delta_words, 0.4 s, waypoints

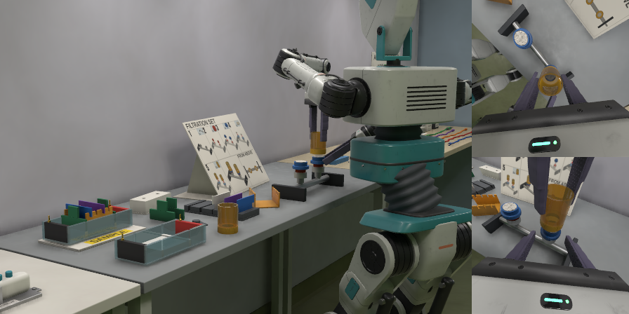R 340 388 2431, -80 57 16, 19 -1 98, 78. L 305 307 2435, 0 100 0, -45 0 89, 57. Base. Camera 1281, 0 15 99, 100 0 0

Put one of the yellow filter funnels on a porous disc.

R left 23 down 16 away 4 tipaway 0 close 40 L right 3 down 20 away 2 tipaway 0 close 4 B500500500
